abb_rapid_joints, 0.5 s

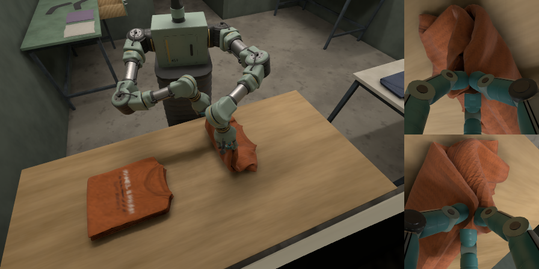R joints 75 13 -78 112 -123 89 145, 367 114 156, -12 47 -88, -23 85 48, 4, tips 0 -12 145, 2 4 146, -13 3 143. L joints 98 18 -108 71 -122 110 -60, 590 173 157, -2 26 -97, 25 -93 -25, 3, tips 0 5 145, 6 -7 147, -12 -5 143. Torso joints 371. Base. Camera 1071 14 893, -61 5 -79, 11 99 -2
T_ROB_R: MoveAbsJ [74.5,12.9,-77.8,111.7,-123.2,89.2,144.6], vmax, fine, tool0;
T_ROB_R: g_MoveTo 3.8;
T_ROB_R: Set_thumb [0.0,-12.0,144.8];
T_ROB_R: Set_index [1.9,4.2,146.1];
T_ROB_R: Set_middle [-12.7,3.3,142.5];
T_ROB_L: MoveAbsJ [97.9,18.1,-107.8,70.5,-121.9,110.2,-60.0], vmax, fine, tool0;
T_ROB_L: g_MoveTo 2.5;
T_ROB_L: Set_thumb [0.0,5.4,144.8];
T_ROB_L: Set_index [5.9,-6.9,146.6];
T_ROB_L: Set_middle [-12.2,-5.4,142.8];
Set_torso [370.7];
Set_base [0.0,0.0,0.0];

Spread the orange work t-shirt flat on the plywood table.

T_ROB_R: MoveAbsJ [81.5,2.2,-74.2,107.7,-120.8,92.7,151.3], vmax, fine, tool0;
T_ROB_R: g_MoveTo 25.9;
T_ROB_R: Set_thumb [0.0,12.6,128.5];
T_ROB_R: Set_index [-29.3,-17.0,113.5];
T_ROB_R: Set_middle [14.9,-8.7,121.3];
T_ROB_L: MoveAbsJ [106.9,26.2,-110.8,74.8,-117.3,117.2,-70.4], vmax, fine, tool0;
T_ROB_L: g_MoveTo 28.6;
T_ROB_L: Set_thumb [0.0,-19.4,126.0];
T_ROB_L: Set_index [-27.2,16.0,113.3];
T_ROB_L: Set_middle [14.3,8.3,122.0];
Set_base [0.0,-0.1,0.0];
